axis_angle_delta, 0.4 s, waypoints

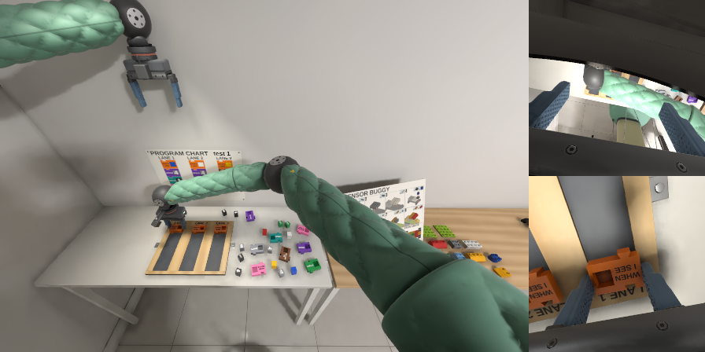R 654 427 32, 0 7 -100, 0 100 7, 57. L 756 352 575, 0 0 -100, 0 -100 0, 110. Camera 151 9 759, 77 0 -63, 0 -100 1

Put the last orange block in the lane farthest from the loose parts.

right position: 0.2 -0.1 -0.4; rotation: -1.00 -0.07 0.00 2.3; gripper: 4.7
left position: 0.0 -0.1 0.0; rotation: 0.76 -0.62 -0.20 0.1
